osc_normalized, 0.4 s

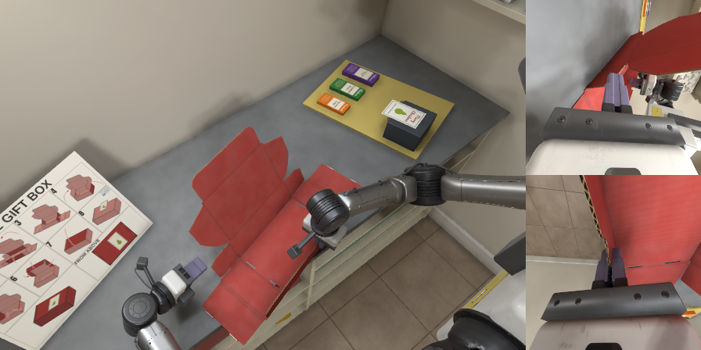R 388 147 57, 1 -1 -100, 96 27 1, 3. L 514 448 79, 26 -89 -37, -15 -42 90, 0. Base. Camera 170 409 880, 49 -26 -83, -57 -82 -8

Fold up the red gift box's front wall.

[0.000, 0.000, 0.000, 0.000, 0.000, 0.000, 0.99, 0.056, 0.040, -0.166, 0.092, 0.379, 0.123, 0.99, 0.000, 0.000, 0.000]
